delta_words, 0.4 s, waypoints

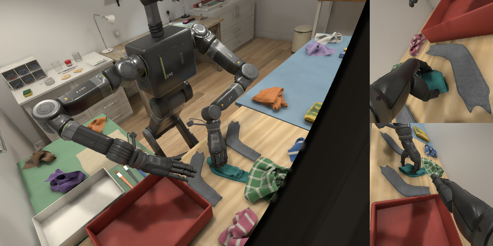R -178 660 482, 6 100 0, 100 -5 6, 28, tips 56 104 74, 26 141 100, 4 153 102, -17 145 97, -40 123 85. L 6 786 639, 0 100 -9, -3 9 100, 45, tips 15 -17 124, 21 -77 125, 4 -77 126, -13 -78 122, -27 -80 109. Base. Camera 1619, -11 64 76, 99 17 0

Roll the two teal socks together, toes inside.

R right 0 open 1t501500500i500503496m500500500 L left 1 up 9 away 2 tipnear 15 cw 1 open 7t500503500i500497500m500496500r500497500l500497500 B500500500
